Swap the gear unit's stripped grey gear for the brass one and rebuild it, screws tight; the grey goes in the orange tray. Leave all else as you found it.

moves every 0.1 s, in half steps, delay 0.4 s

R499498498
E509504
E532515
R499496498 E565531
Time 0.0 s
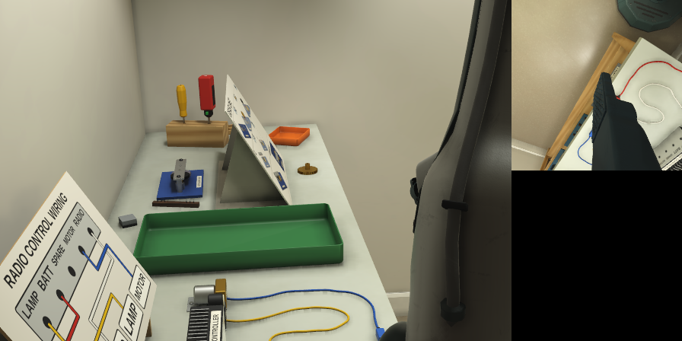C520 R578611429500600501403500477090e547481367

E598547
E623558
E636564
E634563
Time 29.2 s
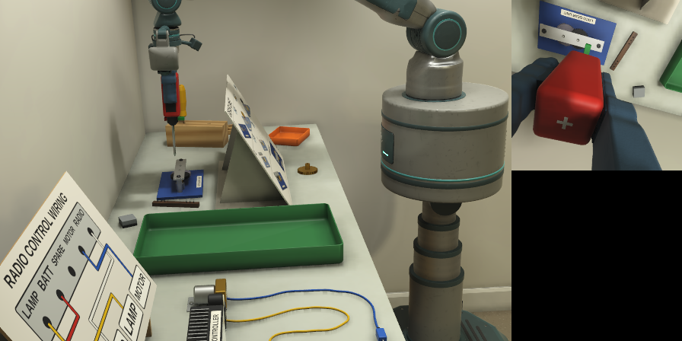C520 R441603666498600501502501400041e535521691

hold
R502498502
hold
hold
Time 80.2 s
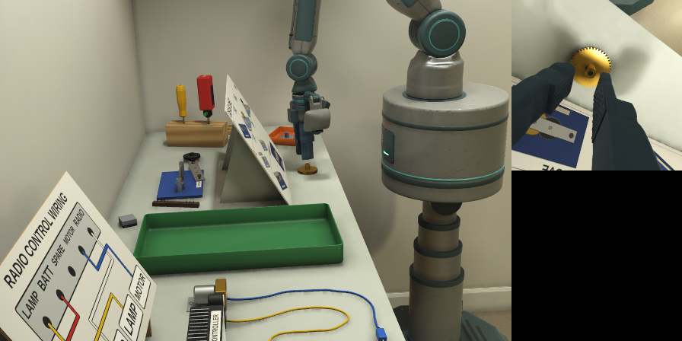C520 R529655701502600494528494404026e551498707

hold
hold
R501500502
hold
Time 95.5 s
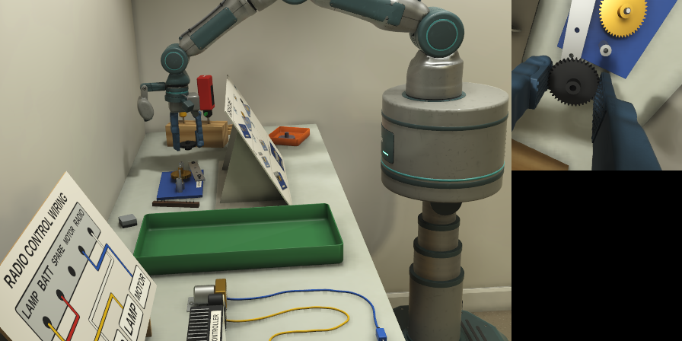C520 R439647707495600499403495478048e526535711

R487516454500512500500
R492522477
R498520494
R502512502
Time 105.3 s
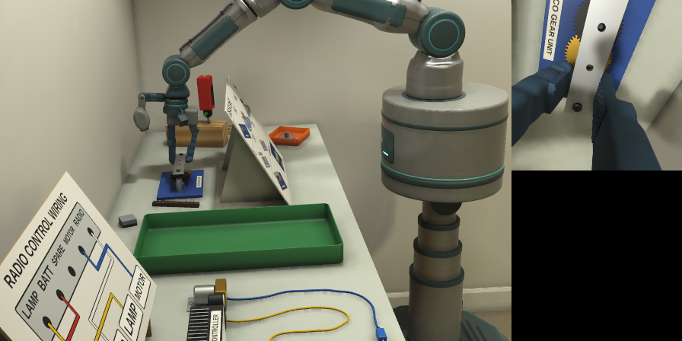C520 R437652695490599499401490494027e525538704

R502502500498500498500
R500504498
R500506500
R502504500
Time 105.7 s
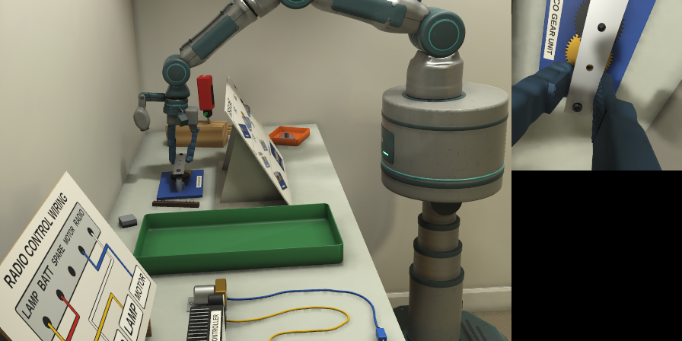C520 R437652695490599499401490494027e525538704

R504504500
R504506500
R502508500
R502506500
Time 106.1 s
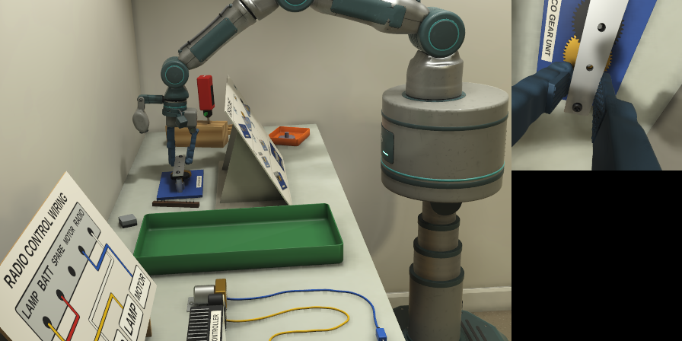C520 R437654695491600499401491494027e524539704

R502502500
R502500500
R502500500500500500500
R502500500500500500510
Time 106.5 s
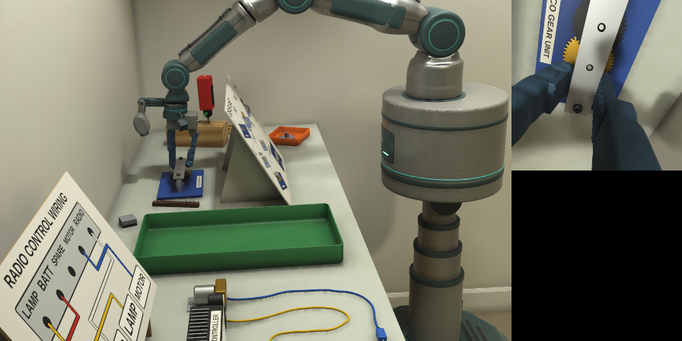C520 R437656695491600499401491494027e524541704

hold
hold
hold
hold
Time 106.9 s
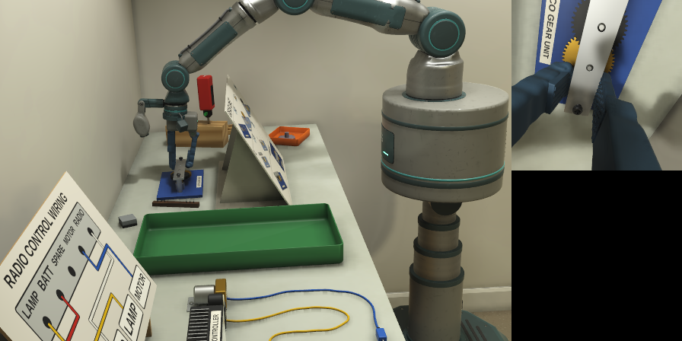C520 R437656695491600499401491494027e524541704

hold
R498480502
R496464502
R498444502
R500432508500500504525
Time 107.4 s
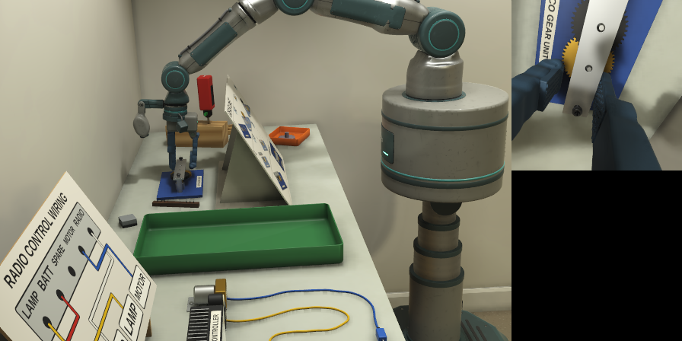C520 R437657695491600499401491494037e524542704

R492424532499502518500
R487426557498504534500
R482432575500504544500
R480440585502506550500
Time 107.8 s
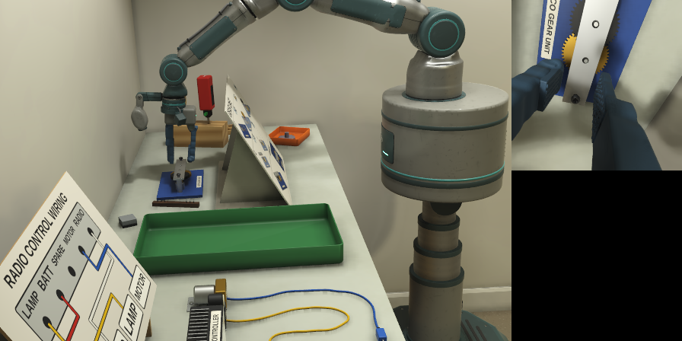C520 R436652695491600499401491494037e525538704

R479448589504506552500
R478448590505506550500
R483444590507508544500
R492438590508510536500
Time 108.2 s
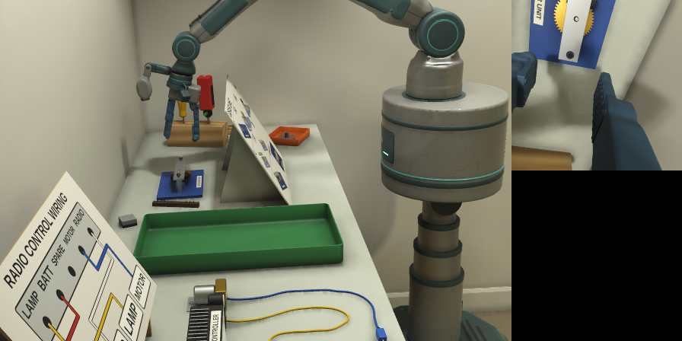C520 R433636704473596498404473496062e533520710

R506432584504510522500
R517428581502512504500
R531432574497512482500
R542440571493512462500
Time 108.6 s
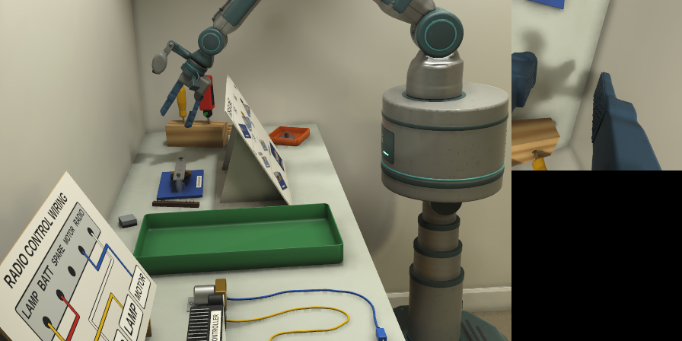C520 R428623726437577504422437499062e540510719

R546454578491512453500
R545470587492512449500
R543484593490510447500
R544492596490508447500
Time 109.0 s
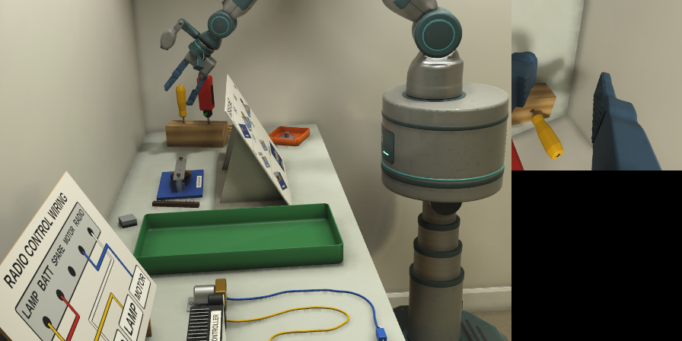C520 R431609743434575510425434505062e548502725

R540498590490506453500
R535500579488506459500
R527502556492504471500
R519502533494502483500
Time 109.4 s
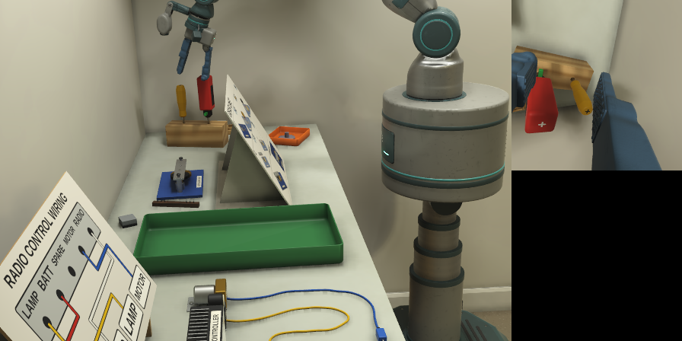C520 R439602758462592509409461514062e547505733

R511498512498502490500
R505498505
hold
R504500499500500500500
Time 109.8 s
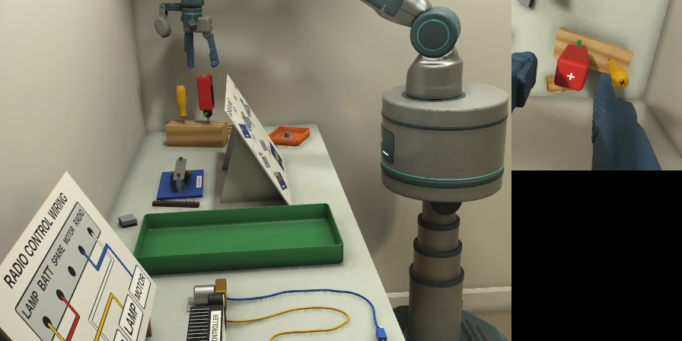C520 R446602777493600501402493520062e538522745

hold
hold
R503496497
hold
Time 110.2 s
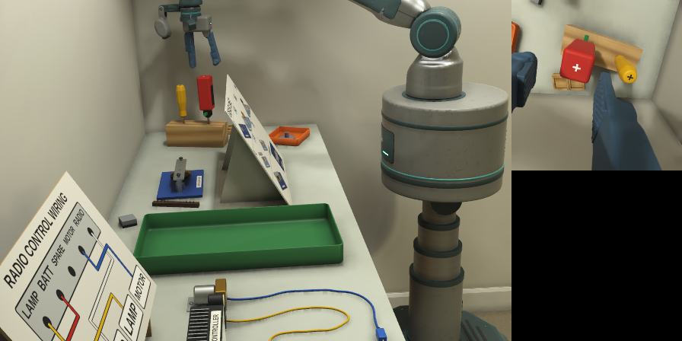C520 R447602781500600500402500521062e536526747

hold
hold
R503498495
R503498493
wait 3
R507510496
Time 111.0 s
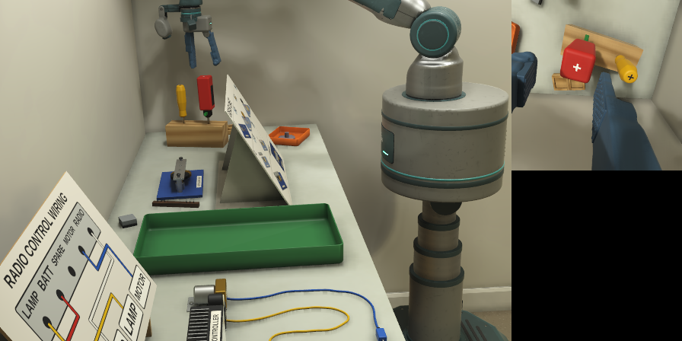C520 R447602781500600500402500521062e536526747

R509528496500498500500
R507544496
R504556497
R502562498
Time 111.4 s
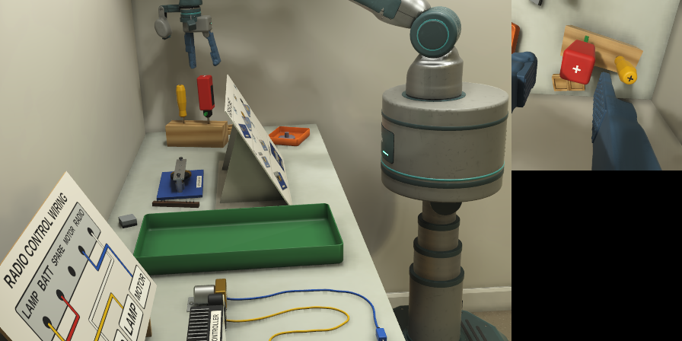C520 R447603780500600500402500521062e536526746

R504562497
R505550497
R505536497
R505522497
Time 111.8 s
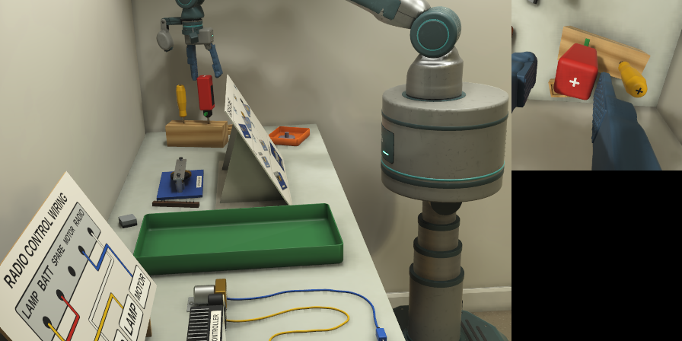C520 R448614780500600500402500520062e536527747

R509514496
hold
hold
hold
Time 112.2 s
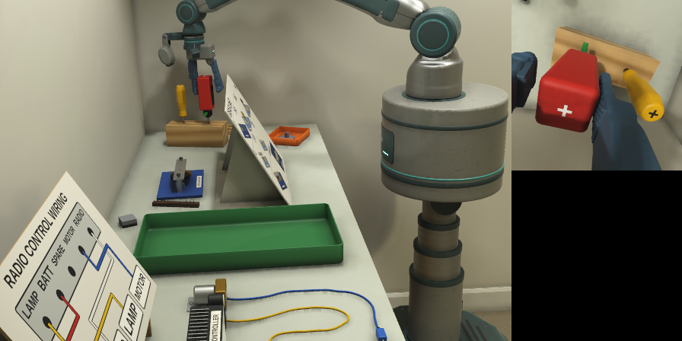C520 R448625780500600500402500520062e534531747

R504498497500500500460
R504498497500500500460
R504496497500500500460
R504496497500500500460
R502496498500500500490
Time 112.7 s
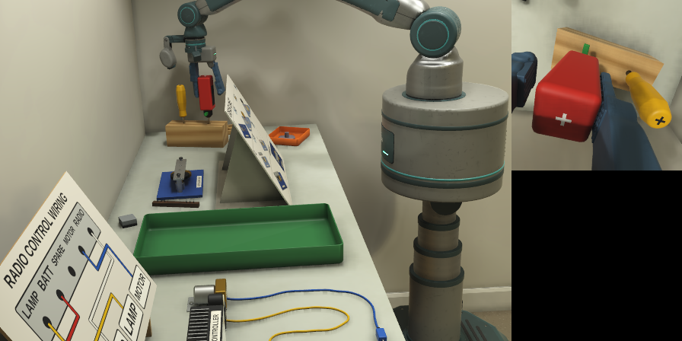C520 R449626780500600500402500520062e534531747

R502496498500500500490
R502496498500500500490
hold
hold
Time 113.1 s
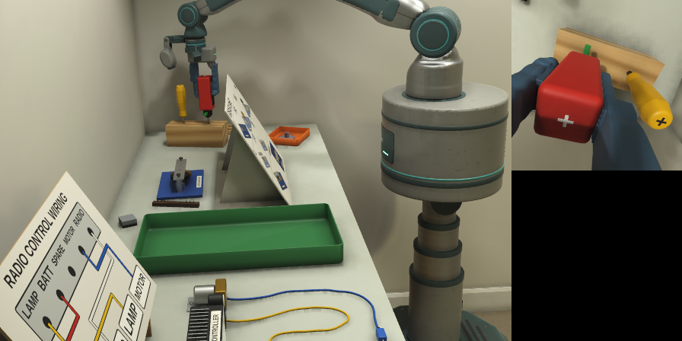C520 R449626780500600500402500520041e534531747

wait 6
R502478498
R502458498
R502434498
R504422497
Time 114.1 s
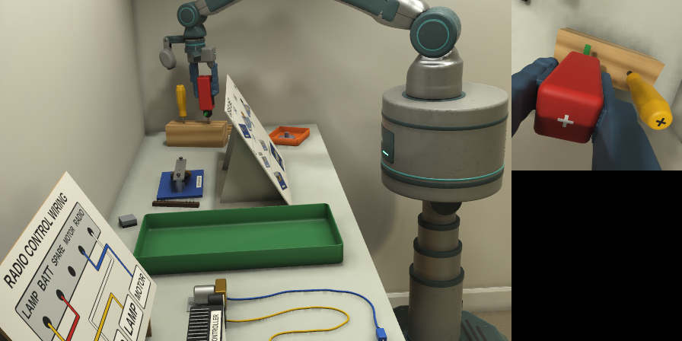C520 R449626780501600500402501520041e534531747

R504418499
R504430499502500502500
R510454500503502504500
R521474502504504509500
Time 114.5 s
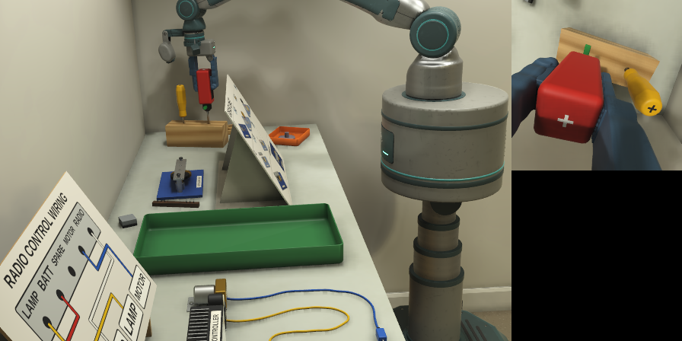C520 R449619780501600500402501520041e535528747

R542480507506510519500
R562476511510514528500
R578472514513518536500
R585472515515520539500
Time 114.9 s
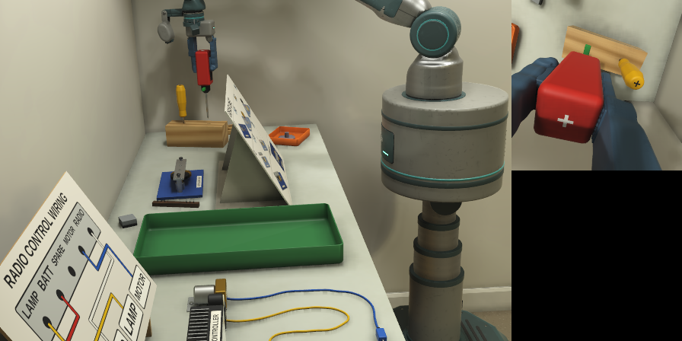C520 R450605780499600501402499520041e538522746

R592474518515522541500
R594474518516524543500
R598474517513524542500
R602478518512526539500
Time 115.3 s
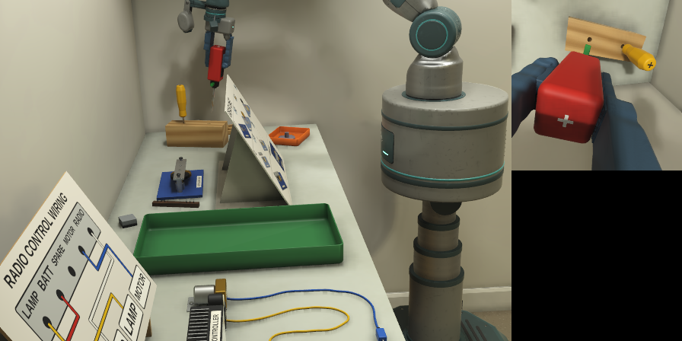C520 R459602782482598507406480527041e556499742

R603486515507530535500
R603496512501530532500
R607508514494532526500
R606520507486536518500
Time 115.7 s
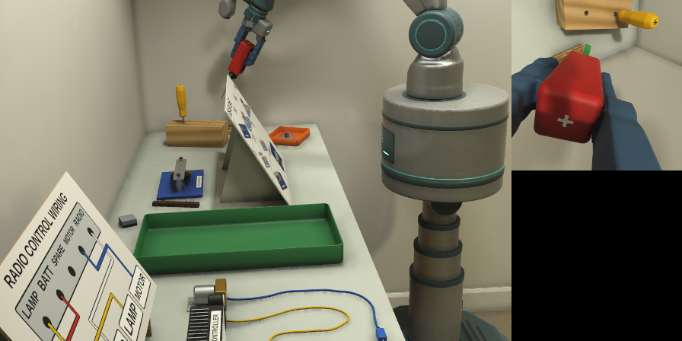C520 R481596788450583526427444539041e579482736

R603530500478538508500
R603538496472538500500
R602540493465538488500
R600540489460538481500
